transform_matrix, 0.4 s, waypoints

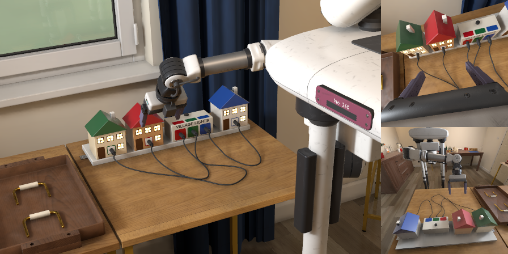R 805 193 171, 58 -2 -82, -3 -100 0, 99. Base. Camera -672 776 878, 82 -38 -42, -44 -90 -4
matrix: 0.817 -0.033 0.576 0.805 -0.025 -0.999 -0.020 0.193 0.576 0.002 -0.817 0.171; gripper: 0.099
base: 0.000 0.000 0.000

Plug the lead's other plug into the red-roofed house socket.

matrix: 0.820 -0.034 0.571 0.765 -0.027 -0.999 -0.022 0.195 0.572 0.003 -0.820 0.202; gripper: 0.110
